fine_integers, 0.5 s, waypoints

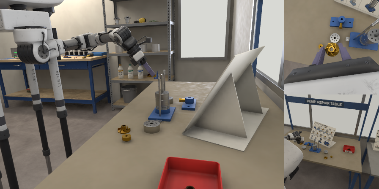R 626 356 153, 44 37 -82, 65 -76 0, 45. Base. Camera 1200 -474 322, -59 76 -26, 80 60 -5
62624,35594,15279,-26396,-9732,-8409,4501,0,0,0

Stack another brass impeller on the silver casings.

69811,29229,22843,-27787,-7016,-8776,3445,-50,17,1
